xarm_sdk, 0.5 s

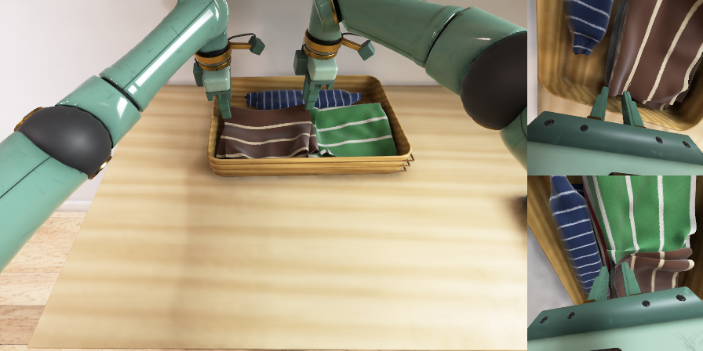R 685 -103 853, 6 5 -100, -99 -9 -7, 24. L 670 87 840, 7 -5 -100, -99 -9 -6, 24. Base. Head 0 54. Camera 196 0 1235, 58 0 -81, 0 -100 0
right.set_servo_cartesian([685.2, -103.0, 853.4, -176.2, 2.5, -84.8])
right.set_gripper_position(185)
left.set_servo_cartesian([670.4, 87.1, 840.4, -176.5, -3.0, -84.9])
left.set_gripper_position(188)
base.move(0.0, 0.0, 0.0)
head.move(0.0, 54.4)

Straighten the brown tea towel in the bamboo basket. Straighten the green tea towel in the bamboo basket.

right.set_servo_cartesian([696.3, -105.5, 893.5, -172.5, 1.2, -80.8])
right.set_gripper_position(239)
left.set_servo_cartesian([667.1, 89.3, 887.6, -172.3, -4.2, -81.2])
left.set_gripper_position(234)
